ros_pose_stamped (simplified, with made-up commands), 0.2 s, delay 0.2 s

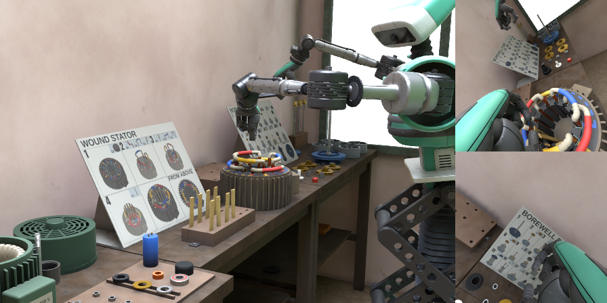R 501 -473 1064, -12 3 -99, 96 -26 -12, 12, tips 18 28 107, 17 67 107, 7 43 74, -10 40 65, -22 39 59. L 543 6 964, 2 -13 -99, -10 99 -14, 7, tips 18 -31 106, 18 -63 108, 6 -44 74, -10 -40 66, -22 -39 60. Base. Camera 260 1711 1250, 21 -96 -18, -98 -21 1
right_pose: {position: {x: 0.5006, y: -0.4734, z: 1.0644}, orientation: {x: -0.794, y: -0.605, z: 0.038, w: 0.049}}
right_gripper: {position: 0.0119}
right_thumb: {thumb_x: 0.0176, thumb_y: 0.0281, thumb_z: 0.1066}
right_index: {index_x: 0.0173, index_y: 0.0667, index_z: 0.1073}
right_middle: {middle_x: 0.0066, middle_y: 0.0431, middle_z: 0.0737}
right_ring: {ring_x: -0.0096, ring_y: 0.0402, ring_z: 0.0655}
right_little: {little_x: -0.0215, little_y: 0.0392, little_z: 0.0592}
left_pose: {position: {x: 0.5428, y: 0.0061, z: 0.9642}, orientation: {x: -0.050, y: 0.996, z: -0.068, w: 0.005}}
left_gripper: {position: 0.0074}
left_thumb: {thumb_x: 0.0181, thumb_y: -0.0309, thumb_z: 0.1065}
left_index: {index_x: 0.0180, index_y: -0.0630, index_z: 0.1080}
left_middle: {middle_x: 0.0063, middle_y: -0.0436, middle_z: 0.0742}
left_ring: {ring_x: -0.0099, ring_y: -0.0404, ring_z: 0.0658}
left_little: {little_x: -0.0216, little_y: -0.0393, little_z: 0.0596}
base: {forward: 0.0000, left: 0.0000, turn_left: 0.000}

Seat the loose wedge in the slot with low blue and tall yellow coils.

right_pose: {position: {x: 0.5011, y: -0.4733, z: 1.0644}, orientation: {x: -0.794, y: -0.605, z: 0.038, w: 0.049}}
right_gripper: {position: 0.0121}
right_thumb: {thumb_x: 0.0171, thumb_y: 0.0277, thumb_z: 0.1067}
right_index: {index_x: 0.0172, index_y: 0.0666, index_z: 0.1073}
right_middle: {middle_x: 0.0066, middle_y: 0.0432, middle_z: 0.0736}
right_ring: {ring_x: -0.0096, ring_y: 0.0402, ring_z: 0.0653}
right_little: {little_x: -0.0213, little_y: 0.0392, little_z: 0.0589}
left_pose: {position: {x: 0.5434, y: 0.0059, z: 0.9643}, orientation: {x: -0.050, y: 0.996, z: -0.068, w: 0.006}}
left_gripper: {position: 0.0108}
left_thumb: {thumb_x: 0.0181, thumb_y: -0.0279, thumb_z: 0.1105}
left_index: {index_x: 0.0170, index_y: -0.0670, index_z: 0.1140}
left_middle: {middle_x: 0.0063, middle_y: -0.0437, middle_z: 0.0745}
left_ring: {ring_x: -0.0100, ring_y: -0.0404, ring_z: 0.0654}
left_little: {little_x: -0.0215, little_y: -0.0395, little_z: 0.0597}
base: {forward: 0.0001, left: 0.0000, turn_left: 0.000}
